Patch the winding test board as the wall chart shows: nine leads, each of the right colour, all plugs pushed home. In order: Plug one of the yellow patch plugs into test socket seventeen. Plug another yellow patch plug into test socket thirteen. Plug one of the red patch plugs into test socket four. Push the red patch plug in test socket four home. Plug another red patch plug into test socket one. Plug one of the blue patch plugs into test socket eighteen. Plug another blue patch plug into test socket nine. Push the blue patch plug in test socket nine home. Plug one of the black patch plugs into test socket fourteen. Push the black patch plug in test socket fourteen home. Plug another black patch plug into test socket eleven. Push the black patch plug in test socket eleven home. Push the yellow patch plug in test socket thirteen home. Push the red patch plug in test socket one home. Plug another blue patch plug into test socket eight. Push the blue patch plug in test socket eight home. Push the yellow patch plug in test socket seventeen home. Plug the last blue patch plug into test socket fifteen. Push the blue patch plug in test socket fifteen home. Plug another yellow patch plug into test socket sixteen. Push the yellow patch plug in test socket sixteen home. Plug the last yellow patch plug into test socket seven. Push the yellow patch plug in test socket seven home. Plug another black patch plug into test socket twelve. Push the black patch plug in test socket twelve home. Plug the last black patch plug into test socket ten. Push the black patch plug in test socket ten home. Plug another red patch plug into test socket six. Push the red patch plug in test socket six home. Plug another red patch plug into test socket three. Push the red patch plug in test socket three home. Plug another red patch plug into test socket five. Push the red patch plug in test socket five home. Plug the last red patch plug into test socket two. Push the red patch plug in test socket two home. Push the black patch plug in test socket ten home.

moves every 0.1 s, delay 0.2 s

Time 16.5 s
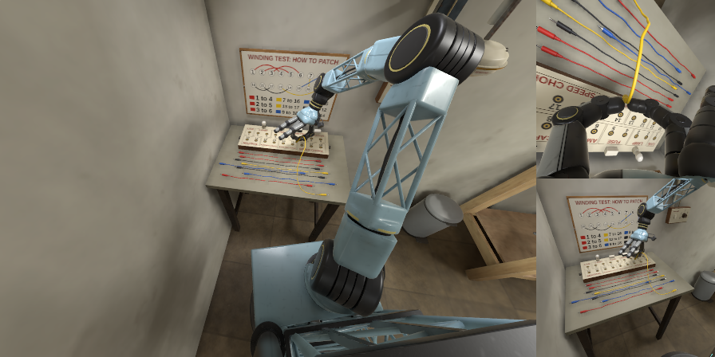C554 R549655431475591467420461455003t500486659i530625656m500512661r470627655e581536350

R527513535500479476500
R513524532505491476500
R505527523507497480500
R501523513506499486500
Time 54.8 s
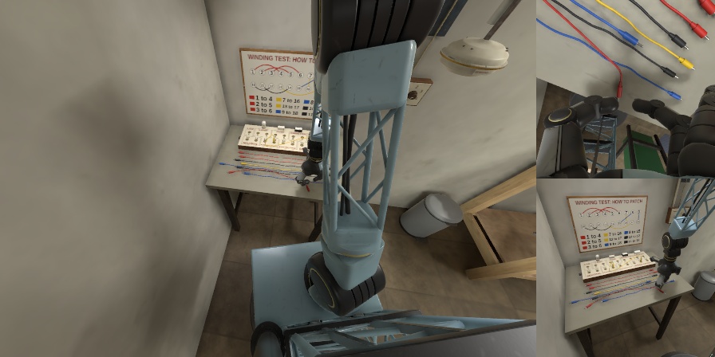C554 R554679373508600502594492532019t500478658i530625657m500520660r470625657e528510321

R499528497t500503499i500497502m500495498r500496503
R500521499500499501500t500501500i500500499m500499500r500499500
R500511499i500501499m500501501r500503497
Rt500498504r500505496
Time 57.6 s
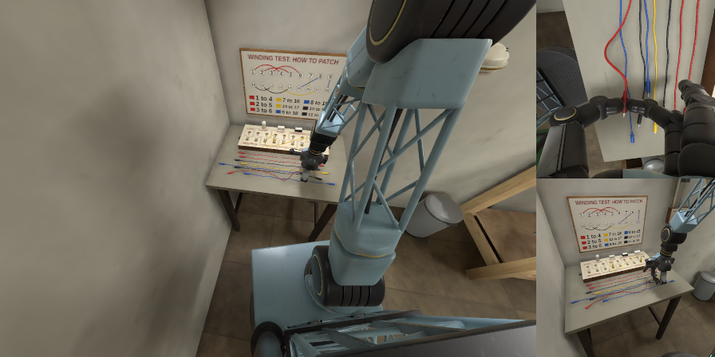C554 R544673386487599507512494599002t500485656i530595677m500510659r470595676e552507317

R485498523503465509500
R484498524502462510500e527517526
R484501526502460511500e529523531
R483504526502460513500e533528535
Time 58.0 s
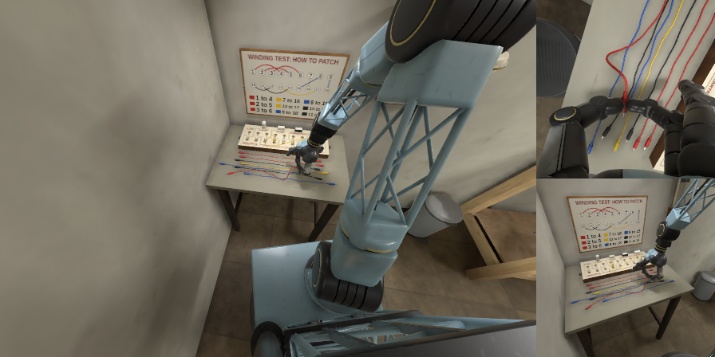C554 R537671395473596500460489591002t500485656i530595677m500510659r470595676e562512326

R484505525502460515500
R484506525501460515500
R485507525499461514500e514542545
R487509526497464513500e491541547
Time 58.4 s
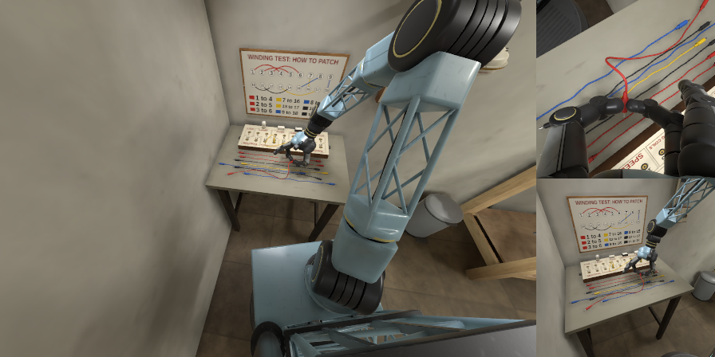C554 R530672404461591484422477558002t500485656i530595677m500510659r470595676e576526342

R489513527497471509500e484541545
R494521529497483503500e486539538
R500524528498493498500e489534530
R501520523499498497500
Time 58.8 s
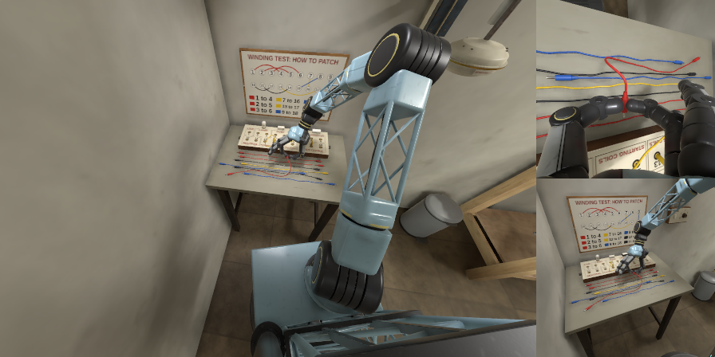C554 R526677415460583462408464517002t500485656i530595677m500510659r470595676e572543360

R502513515500500497500
R501506506
Rt500513493m500478486r500499500
hold
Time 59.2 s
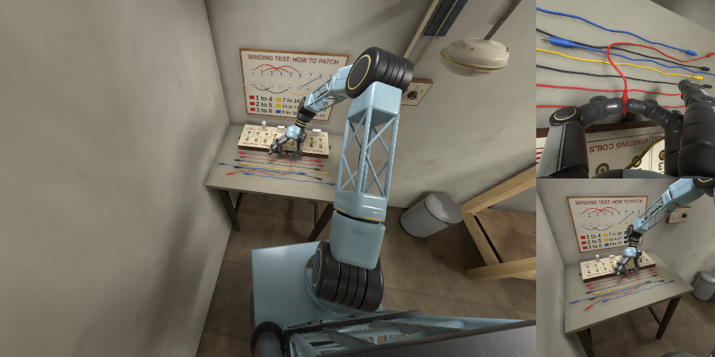C554 R526684424465584458406467514002t500485656i530595677m500510659r470595676e569551366

hold
hold
hold
hold
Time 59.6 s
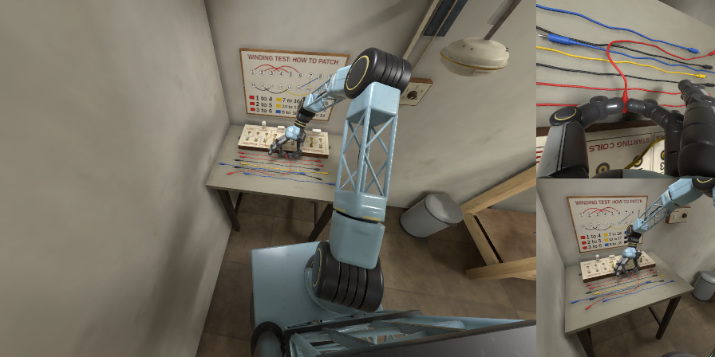C554 R526684424465584459406468514002t500485657i530595677m500510659r470594676e569550366

Rt500514493i500509495r500507497
Ri500514492r500514493
Rt500514492i500514492r500514492
Ri500513492m500477485r500514492
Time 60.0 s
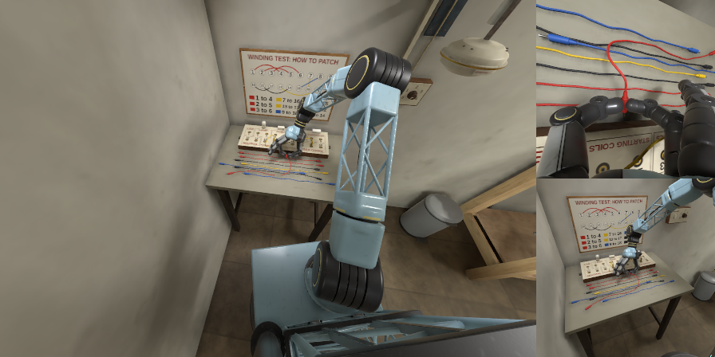C554 R526684424465584459406468514002t500486657i530599674m500511660r470598675e569550366

Ri500513491r500513491
Ri500513490r500513491
Ri500511491r500512490
Ri500508494
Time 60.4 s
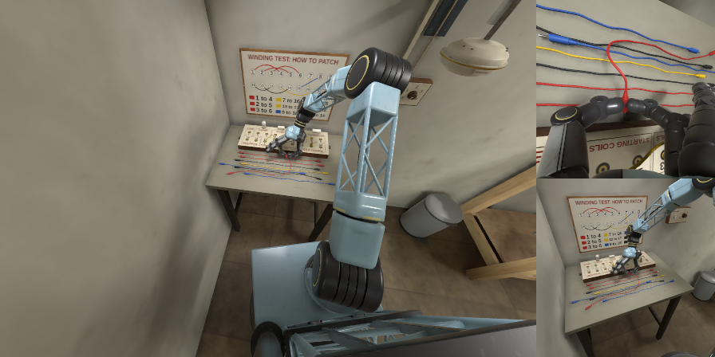C554 R526684424465584459406468514002t500486657i530616664m500511660r470616664e569550366

hold
hold
R501499507500500499500
R502498513501500499500
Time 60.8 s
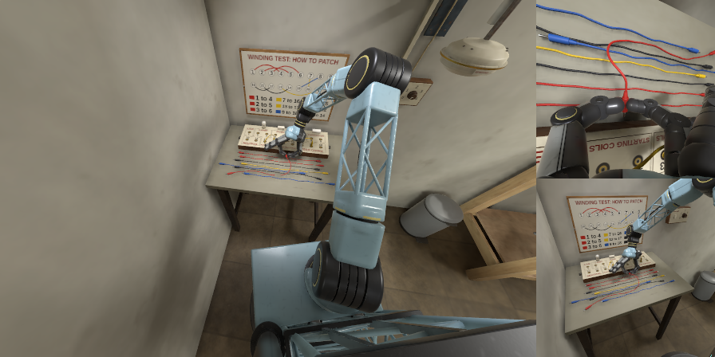C554 R526684424465584459406468514002t500486657i530626656m500511660r470622659e569550366

R503496512502501501500
R504493509504501503500
R505492509506502503500
R505492510508503503500
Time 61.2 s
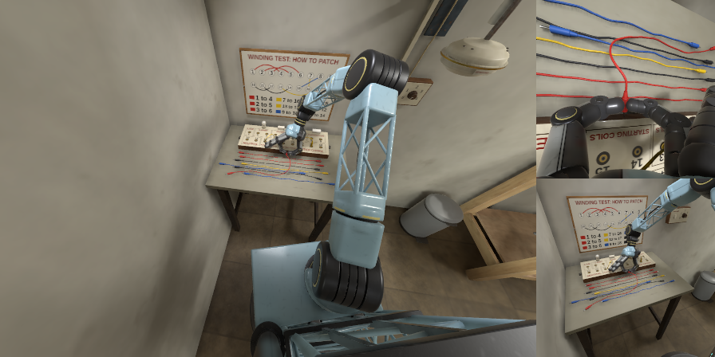C554 R527683428464585461407467514002t500486658i530626656m500511660r470622660e570551366

R504494508511504502500
R503496506513505500500
R503497506514505499500i500501499r500505496
R502498505514505499500
